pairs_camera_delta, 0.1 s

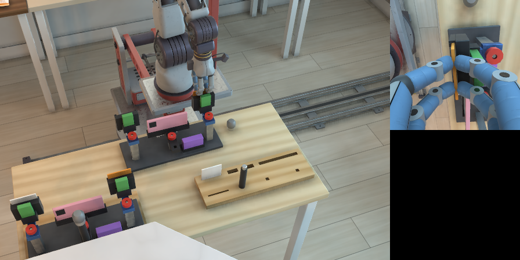R 27 -145 1632, 1 67 75, 29 71 -64, 0, tips 18 -8 146, 18 7 146, -18 9 147, -18 -6 147. Base. Camera 1311, 0 -67 -74

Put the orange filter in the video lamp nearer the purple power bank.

position x=+0 y=+1 z=+1 thumb thumb_x=+0 thumb_y=+1 thumb_z=+0 index index_x=+0 index_y=-1 index_z=+0 middle middle_x=+0 middle_y=-1 middle_z=+0 ring ring_x=+0 ring_y=+1 ring_z=+0 | base forward=+0 left=+0 turn_left=+0.0
